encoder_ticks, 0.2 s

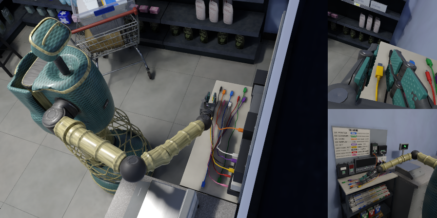R joints 96 18 65 90 11 -24 76, 745 266 69, -8 94 -32, 100 9 0, 25. Torso joints 653. Base. Camera 1036 -681 1503, -31 46 -83, 92 35 -15
3138,2256,2791,3072,2168,1770,2916,25,653,0,0,2048

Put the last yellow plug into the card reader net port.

3123,2242,2796,3050,2167,1761,2909,21,653,0,0,2048
